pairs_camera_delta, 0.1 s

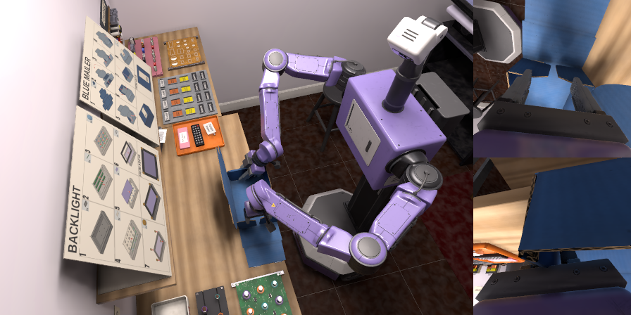R 23 72 1365, -52 50 70, 19 86 -48, 27. L 80 218 1189, 3 49 87, -98 19 -7, 73. Base. Camera 1184, -6 -57 -82

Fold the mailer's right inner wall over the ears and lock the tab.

R: position x=-2 y=+8 z=+12 rotation rx=+1.1 ry=-1.2 rz=+0.8 | L: position x=-1 y=+5 z=+6 rotation rx=+0.0 ry=+0.2 rz=-0.3 grip=+1 | base forward=+0 left=+0 turn_left=+0.0
